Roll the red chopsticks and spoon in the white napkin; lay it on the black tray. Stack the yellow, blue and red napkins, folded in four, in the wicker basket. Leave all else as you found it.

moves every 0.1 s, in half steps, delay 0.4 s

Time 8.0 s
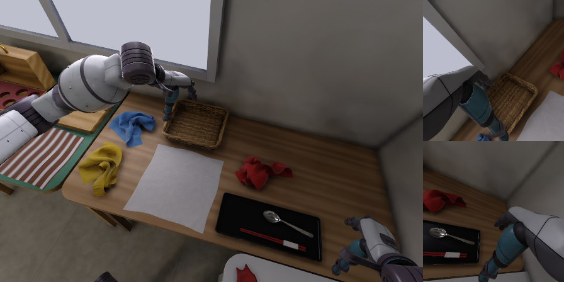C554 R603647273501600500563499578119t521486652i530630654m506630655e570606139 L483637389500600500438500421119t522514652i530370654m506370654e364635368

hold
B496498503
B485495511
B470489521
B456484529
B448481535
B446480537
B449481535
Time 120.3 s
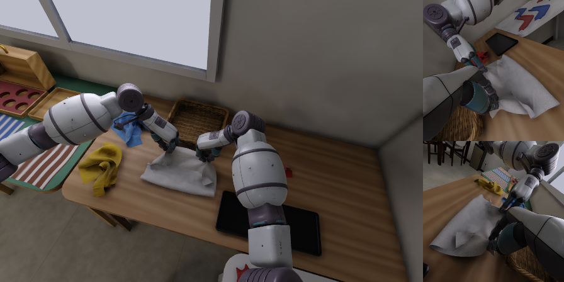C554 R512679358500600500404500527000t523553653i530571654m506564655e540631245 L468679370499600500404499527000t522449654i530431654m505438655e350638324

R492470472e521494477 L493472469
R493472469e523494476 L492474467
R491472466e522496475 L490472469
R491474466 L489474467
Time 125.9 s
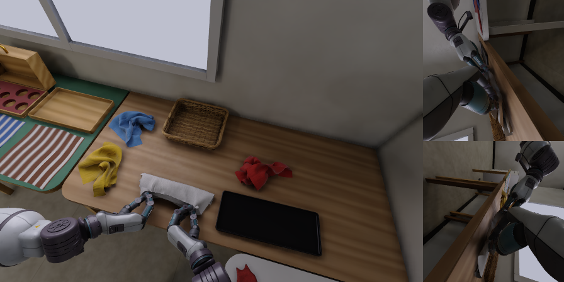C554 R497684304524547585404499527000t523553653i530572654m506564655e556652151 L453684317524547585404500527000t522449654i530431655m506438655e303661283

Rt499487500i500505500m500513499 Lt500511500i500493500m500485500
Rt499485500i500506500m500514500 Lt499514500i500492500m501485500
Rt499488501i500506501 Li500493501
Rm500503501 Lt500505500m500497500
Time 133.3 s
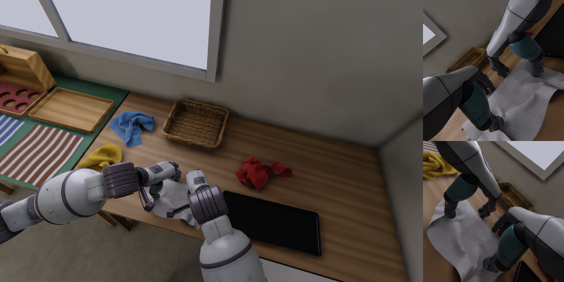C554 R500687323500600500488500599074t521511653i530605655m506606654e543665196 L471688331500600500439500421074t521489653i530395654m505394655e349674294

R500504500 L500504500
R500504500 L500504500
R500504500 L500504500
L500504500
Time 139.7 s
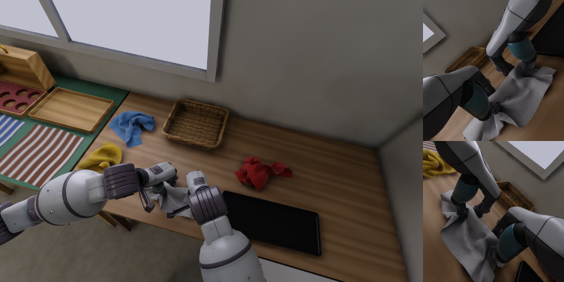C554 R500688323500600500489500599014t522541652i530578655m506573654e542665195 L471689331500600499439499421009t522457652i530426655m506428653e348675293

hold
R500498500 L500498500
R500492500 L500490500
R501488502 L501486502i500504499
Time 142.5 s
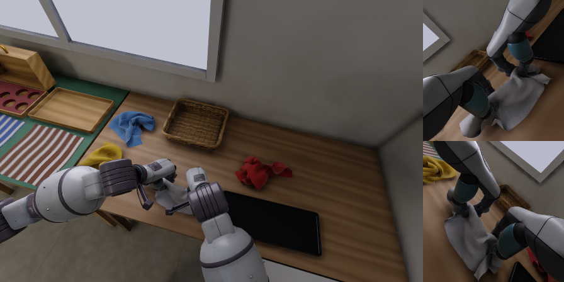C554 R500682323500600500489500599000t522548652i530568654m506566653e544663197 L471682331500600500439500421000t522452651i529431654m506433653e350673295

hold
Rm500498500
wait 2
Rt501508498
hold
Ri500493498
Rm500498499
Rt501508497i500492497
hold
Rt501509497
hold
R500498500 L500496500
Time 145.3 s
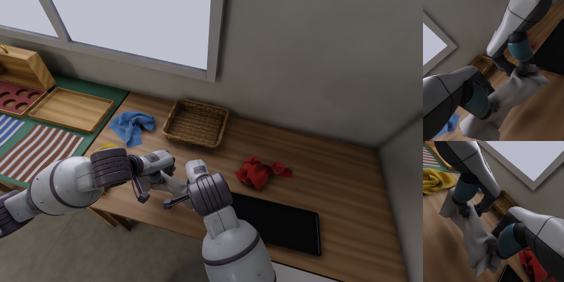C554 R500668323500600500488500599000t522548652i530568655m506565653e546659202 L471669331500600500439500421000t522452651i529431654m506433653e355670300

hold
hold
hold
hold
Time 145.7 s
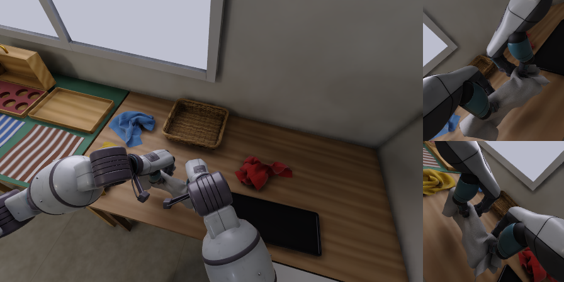C554 R500667323500600500489500599000t522548652i530568655m506565653e546659202 L471668331500600500439500421000t522452651i529431654m506433653e355670300

hold
hold
hold
hold
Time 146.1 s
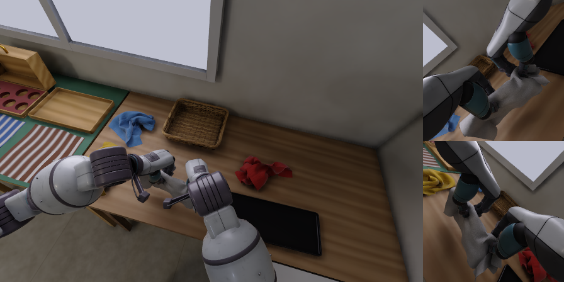C554 R500667323500600500489500599000t522548652i530568655m506565653e546659202 L471668331500600500439500421000t522452651i529431654m506433653e355670300

hold
hold
hold
hold
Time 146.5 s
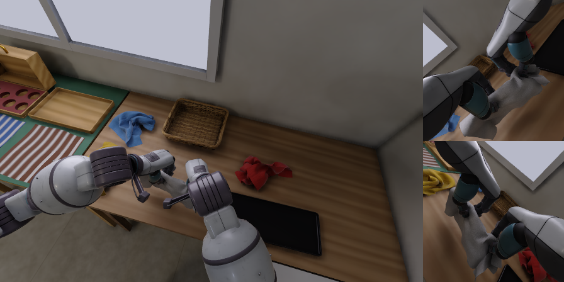C554 R500667323500600500489500599000t522548652i530568655m506565653e546659202 L471668331500600500439500421000t522452651i529431654m506433653e355670300

hold
hold
hold
hold
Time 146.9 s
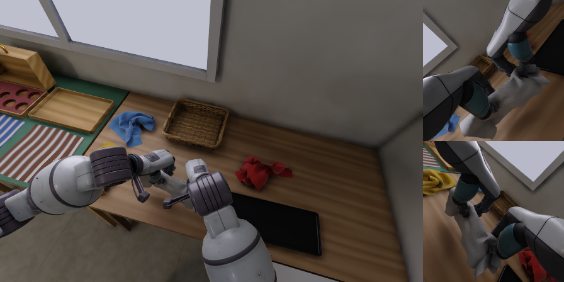C554 R500667323500600500489500599000t522548652i530568655m506565653e546659202 L471668331500600500439500421000t522452651i529431654m506433653e355670300

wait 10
R520496497 L518494496
R539490495 L536488494e540494511
R550488493 L550486493e551492514
R550488493501502502500 L550488493e551492511
R550488493 L549490491
R550490490 L549488491
R552496489502500499500 L552494489502498499500
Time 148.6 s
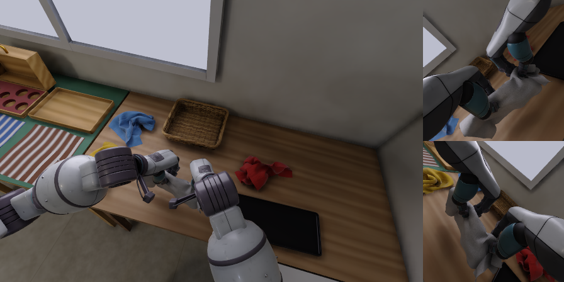C554 R505666322500600500488500599000t522548652i530568655m506565653e548658201 L476667331500600500439500421000t522452651i529431654m506433653e359669301

R556500489504500500500 L555498487504500500500
R559502485506500499500 L559498485508500498500
R561500484510500496500 L559498482510500496500
R561500484511500495500 L561498481510500496500
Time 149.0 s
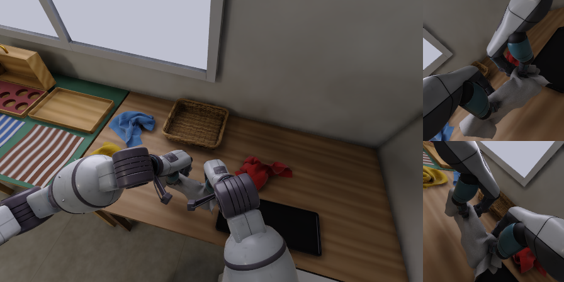C554 R515664321500600500489500599000t522548652i530567655m506565653e552655196 L486665329500600500439500421000t522452651i529431654m506433653e370668303

R564500482512500497500 L562498483512500497500e546494498
R567502482511500498500 L565500484512500497500e547494497
R568502481511500498500 L566500481511500495500e550496493
R568502481511500498500 L567500480511500495500e550496490
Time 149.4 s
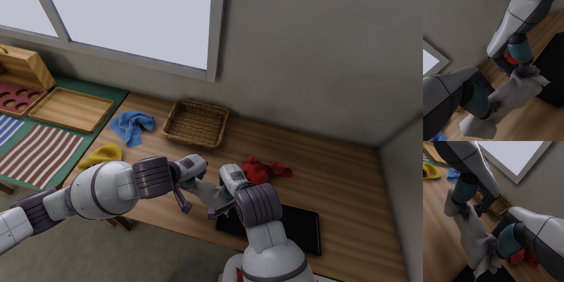C554 R528664318502600506489495599000t522548652i530567655m506565653e555653188 L499665326501600505439505421000t522452651i529431654m506433653e381668302

R568500481511500495500 L567500480511500495500e550492490
R568500481511500495500 L567500480511500495500
R568502481512500497500 L566500481512500497500
R567502482512502497500 L566500481512502497500
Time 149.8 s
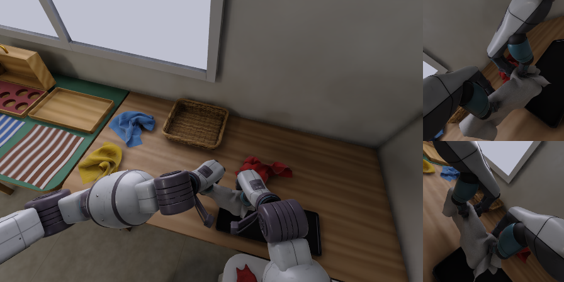C554 R542664314503599514489487598000t522548652i530568655m506565653e558651177 L513664323503599513440513421000t522452651i529431654m506433653e392667301

R566502481510502496500 L566500481511502495500
R564502482510500496500 L562500483510500496500e545490486
R562502483511500498500 L561500484510500496500e545486489
R559502485508500498500 L558500483508500498500e544486487
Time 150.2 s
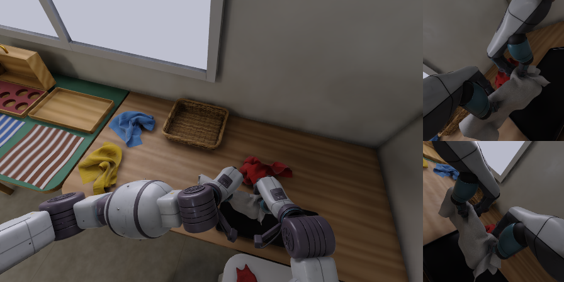C554 R556664311506597522488479597000t522548652i530568655m506565653e561648167 L527664319505597522440520423000t522452651i529431654m506433653e403665298

R556504484 L556502484e544486487
R554502488502500499500 L554504485e539476499
R551506487 L551506487e534464514
R549506489 L548506487e531456521
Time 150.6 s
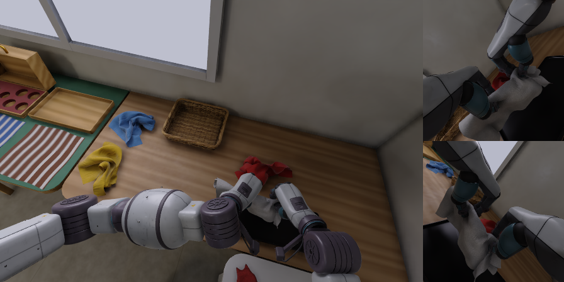C554 R570664307508596529488472595000t522549652i530568655m506565653e562645158 L540665316507596529440527425000t522452651i529431654m506433653e413663295

R548508490 L547506488e531454521
R548508490 L547506488e532454518
R545508489 L543506490e530458514
R528504492 L528504492e519474507
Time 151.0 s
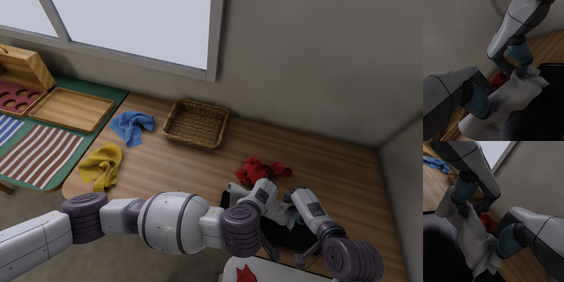C554 R581665305508595530488471595000t522549652i530568655m506565653e563642155 L552666313507595530440528425000t522452651i529431654m506433653e423657295

Le504492502
hold
hold
hold
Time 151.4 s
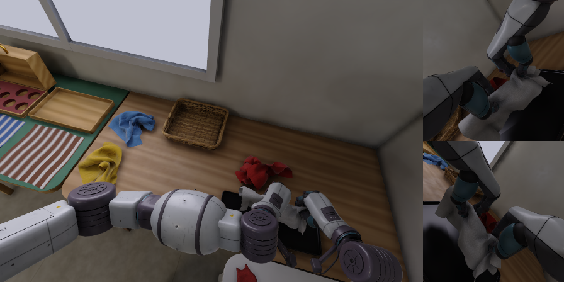C554 R590667302508595530488471595000t522549652i530568655m506565653e564641155 L561667310507595530440528425000t522452651i529431654m506433653e430648298

hold
hold
hold
R498500501508500498500 L500500500508500498500e496492509
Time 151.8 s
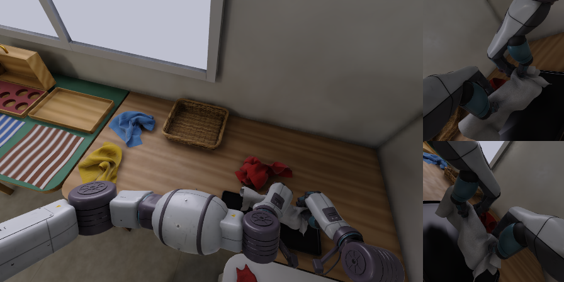C554 R591666302508595530488471595000t522549652i530568655m506565653e564640154 L561667310508595529440528425000t522452651i529431654m506433653e431647299

R499502503514500496500 L500500500516500495500e494484518
R500504500518500496500 L499500498519500493500e494476525
R503502501520500495500 L499502498520502495500e496468528
R500504500522500494500e486514473 L500502500520502495500e499468524
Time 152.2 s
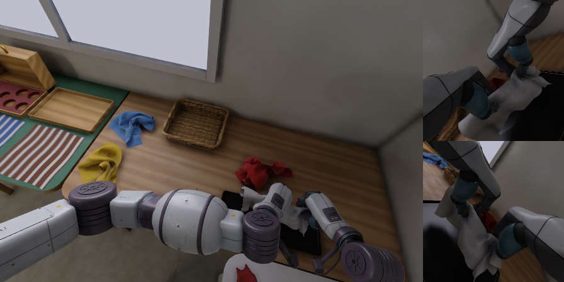C554 R591666302508595530488471595000t522549652i530568655m506565653e564640154 L561667310508595530440528425000t522452651i529431654m506433653e431647299

R499502503525500494500 L501502502522500494500
R499504503525500494500 L500504500524500493500
R499506503525500494500 L500504500524500493500
R499504503525500492500 L500504500524500493500
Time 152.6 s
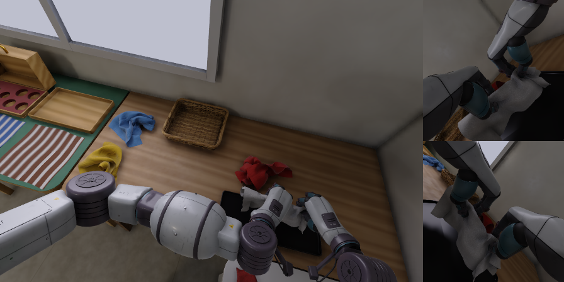C554 R591667303512590542486459590000t522549652i530568655m506565653e561643150 L562667311512589543441541430000t522452651i529431654m506433653e430642303

R501504502525500492500 L501504502524500493500
R499504503522500494500 L500504500522500494500
R500504504520500495500 L500502500520500495500
R500504504520500495500 L501504502520500495500
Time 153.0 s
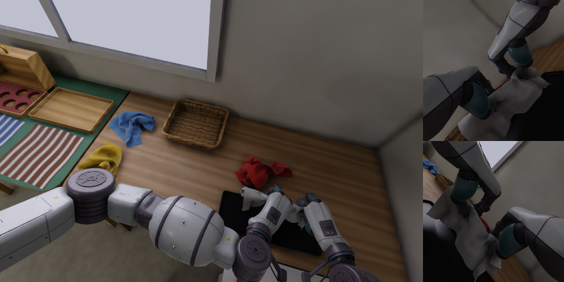C554 R591667304516580558484445582000t522549652i530568655m506565653e557648145 L562667312517580557444556438000t522452651i529431654m506433653e429641305

R499506503518500496500 L499504503518500496500
hold
R500500500 L500500500504500500500
hold
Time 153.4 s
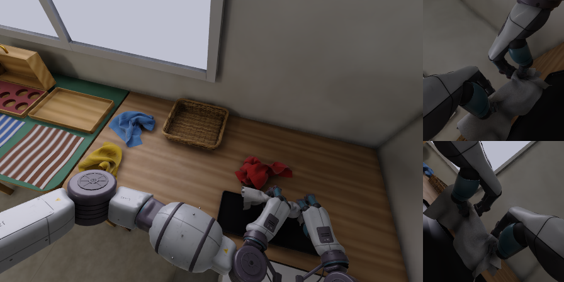C554 R591667305519569570481433572000t522549652i530568655m506565653e550657144 L562667312520569569447567448000t522452651i529431654m506433653e429642304

R500502500500502500500
hold
R500500500500500500500
R500498500
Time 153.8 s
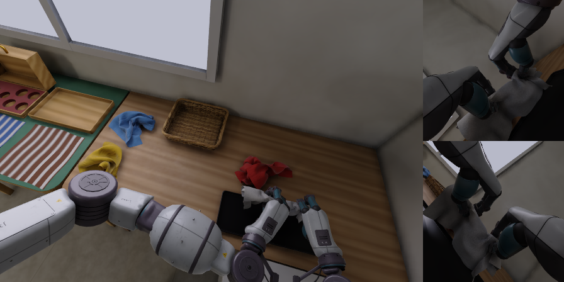C554 R591667306520564574480429567000t522549652i530568655m506565653e544664146 L562668313521564574448571453000t522452651i529431654m506433653e430642303

hold
hold
hold
hold
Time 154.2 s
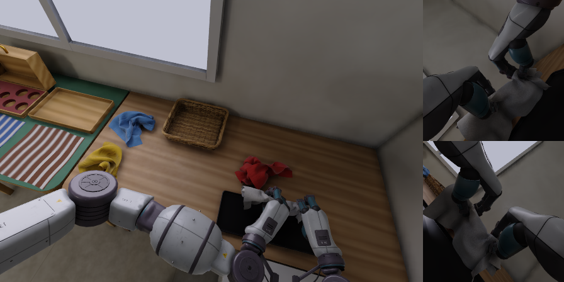C554 R591667306521564574480429568000t522549652i530568655m506565653e544664146 L562668313521564574448571453000t522452651i529431654m506433653e430642303

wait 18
Re509490495
Re526468484
Re539452479
Re540448480
Re534452484
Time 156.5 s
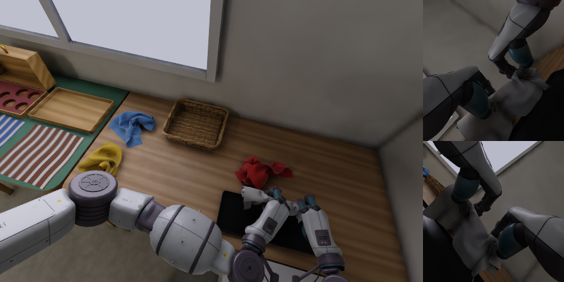C554 R591667306521564574480429568000t522549652i530568655m506565653e544664146 L562668313521564574448571453000t522452651i529431654m506433653e430642303

Re530456488
Re527460490
Re524464493
Re517472494
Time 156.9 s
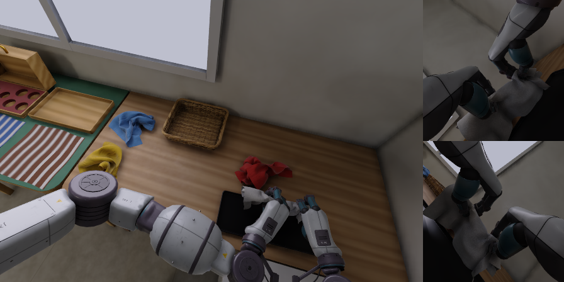C554 R591667306521564574480429568000t522549652i530568655m506565653e551656142 L562668313521564574448571453000t522452651i529431654m506433653e430642303

R500500500
hold
hold
hold
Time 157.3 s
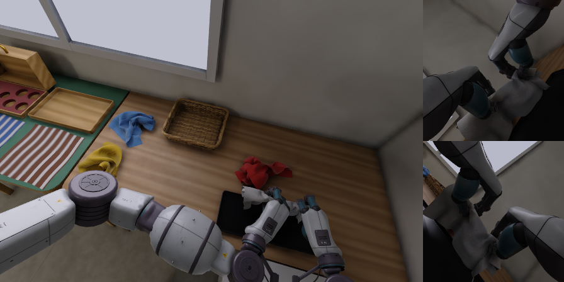C554 R591667306521564574480429568000t522549652i530568655m506565653e557647140 L562668313521564574448571453000t522452651i529431654m506433653e430642303

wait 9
R499506498 L499506498
R500514496 L500514496
R499522494 L499522494
R499522494e487516498 L499522494
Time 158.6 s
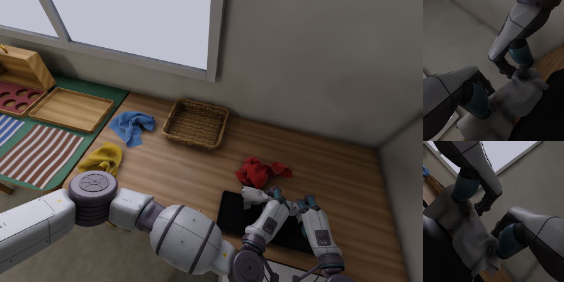C554 R591667306521564574480429568000t522549652i530568655m506565653e558645140 L562668313521564574448571453000t522452651i529431654m506433653e430642303

R499522494e487516498 L499522494
R499520494e487518498 L499520494
R497522495e486518499 L499522494
R500518496e488514500 L498518497
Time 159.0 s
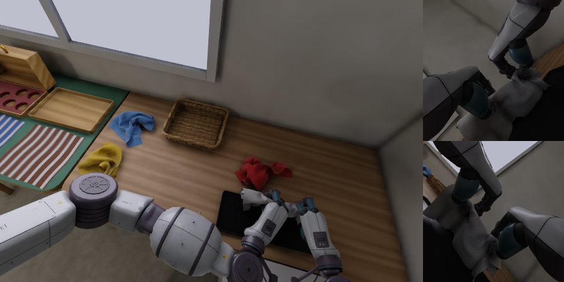C554 R591671305521564574480429568000t522549652i530568655m506565653e556648140 L562671312521564574448571453000t522452651i529431654m506433653e430643302

Re493510500 L499510498
hold
hold
R500500500
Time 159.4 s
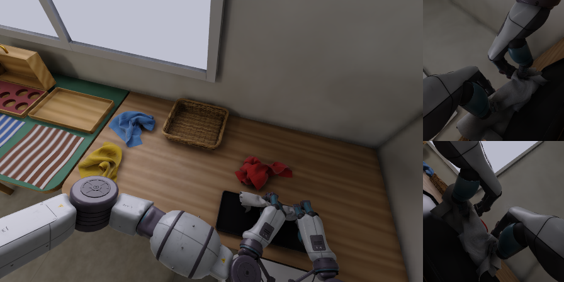C554 R591675304521564574480429568000t522549652i530568655m506565653e553651139 L562675311521564574448571453000t522452651i529431654m506433653e429645301

hold
R499502498 L500500496497502499500
R497502495 L498502492
R496502490 L496502490498500501500
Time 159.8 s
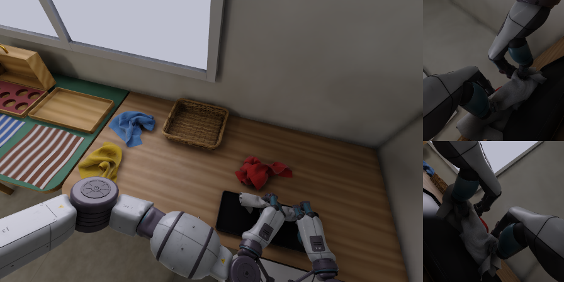C554 R591676304521564574480429568000t522549652i530568655m506565653e552653139 L562676311521564574448571453000t522452651i529431654m506433653e429646300

R496502490498500501500 L496502490
R498504489 L498502489498500501500
R498506489 L498504489e502498499
R495506489497500499500 L497504488498500501500e502498499
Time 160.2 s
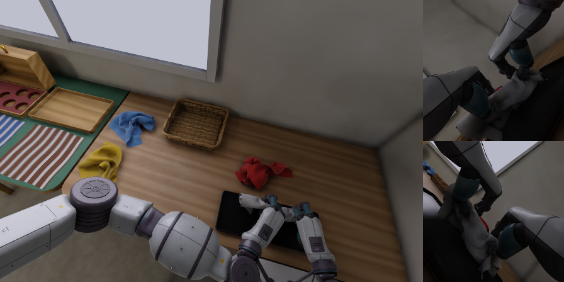C554 R590676303521564574480429568000t522549652i530568655m506565653e552653139 L561677310522565573448571453000t522452651i529431654m506433653e429646300

R496504490 L496502490498500501500
R496502490498500501500 L495504489
R496504490498500501500 L496504490497500499500
R498502489498500501500 L498502489496500500500
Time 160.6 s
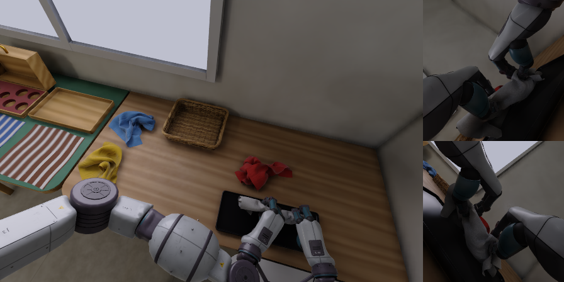C554 R590677301520565573480430568000t522549652i530568655m506565653e551652137 L561678308521566573447570452000t522452651i529431654m506433653e429647300

R496504490496500500500 L496502490494500501500
R496504490494500501500 L497502488495500503500
R499504491494500501500 L496504490495500503500
R498506489494500501500 L498504489494500501500
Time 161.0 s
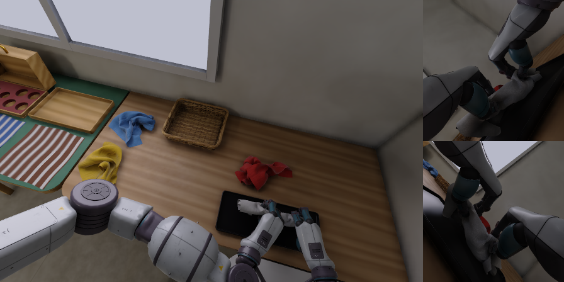C554 R589678298520566572481431569000t522549652i530568655m506565653e552651135 L560678305521567571447569451000t522452651i529431654m506433653e429648299

R496504490492500502500 L496504490492500502500
R496502490492500502500 L496504490492500502500
R496502490492500502500 L498502492492500502500
R496504490492500502500 L496502490492500502500
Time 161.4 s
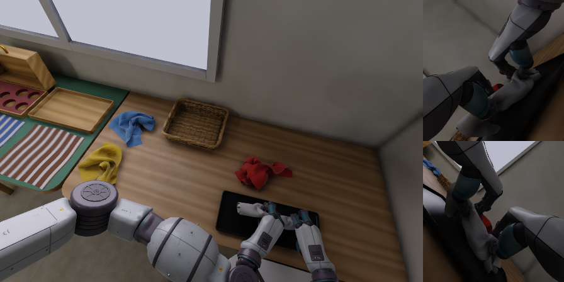C554 R588679296520569569481433572000t522549652i530568655m506565653e555646133 L559679303520570569446566448000t522452651i529431654m506433653e429648299

R499502491490498504500 L498502489490500504500e501498502
R498504489489498505500 L498504489490500504500
R498502492489500502500 L498502492489500502500
R498504492489500502500 L498504492489500502500
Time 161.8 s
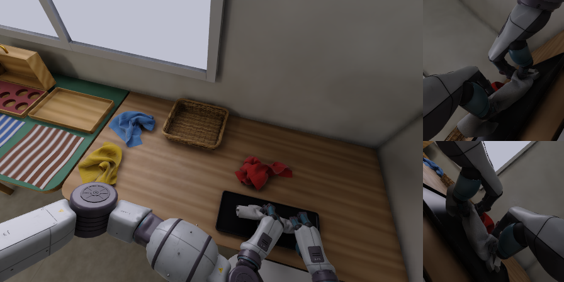C554 R588680294519573565483437576000t522549652i530568655m506565653e559638131 L559680301519574565445562444000t522452651i529431654m506433653e428650298

R496504493490500504500 L499502494490500504500
R499502494490500504500 L499502494490500504500
R498504497488498503500 L500504496489500502500
R501502497488498503500 L498504497489500502500
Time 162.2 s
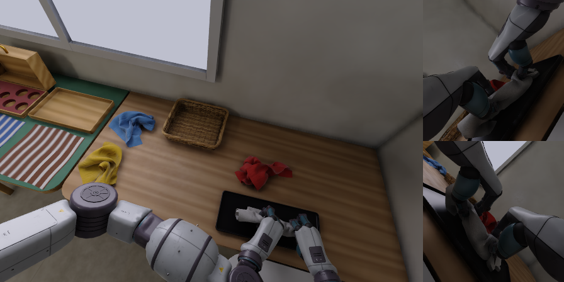C554 R587681292517578560483442580000t522549652i530568655m506565653e565626131 L558681299517579559444557440000t522452651i529431654m506433653e428650298

R501502497489500502500 L498502497490502504500
R500502496492500502500 L498502497490502504500
R500502496492500502500 L499502498492500502500e500494504
R498504497490500504500 L499502498492500502500e502488508
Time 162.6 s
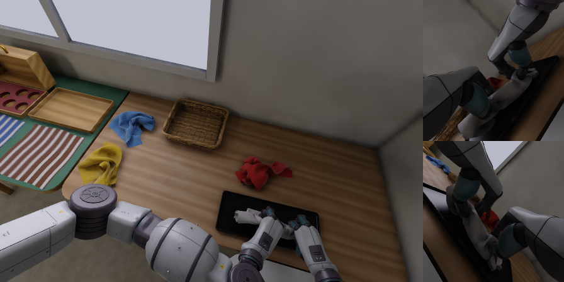C554 R586682291515583554484448584000t522549652i530568655m506564653e570615134 L558682297516583553443552436000t522452651i529431654m506433653e428651297

R502500499492500502500 L501500497492500502500e504486510
R499504498490500504500 L499502498490500504500e504488510
R498506497488498503500 L499502498489500502500e502488508
R501502497488500503500 L499502498489500502500
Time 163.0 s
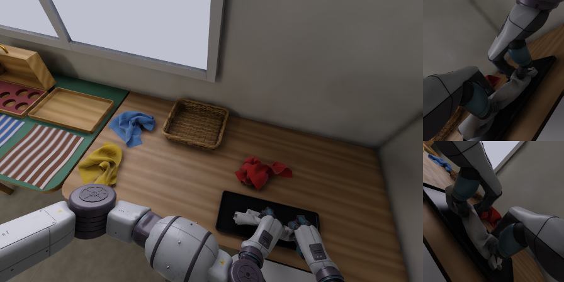C554 R586682290514586549486453587000t522549652i530568655m506564653e574605137 L557683297514587548442546433000t522452651i529431654m506433653e428651297

R502502496488500503500 L499502498488500503500e502486511
R501506497485500502500t501507498i499493498e505490511 L499504498486500504500e504482514
R502504499483500503500t501505499i499494498m500499500 L500502500484502505500e504478514
R500506500484500505500t500502500i500496499m500500501 L501504502484502505500e503480512
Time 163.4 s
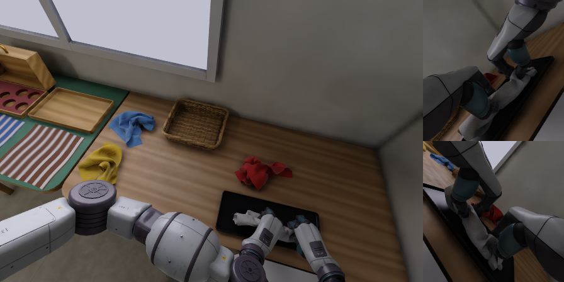C554 R586683289512590543486459590000t522549652i530568655m506564653e576597141 L557683296513590542441541430000t522452651i529431654m506433653e428648299

R501506502489500505500t501503499i500495498 L501502502489500505500
R501506502494500501500i500494498m500499500 L500502500
R500500500500500500500t501505499 L500500500500500500500
Rt501506499i499493498
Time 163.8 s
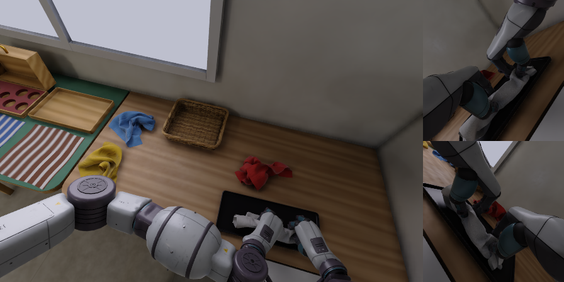C554 R586684288510594533487468594000t521549652i530568655m506565654e577594144 L557684295510594532440532427000t522451651i529431654m506433653e429645301

hold
R500502500t501506498m501498499
Ri500492498
Rt501507498
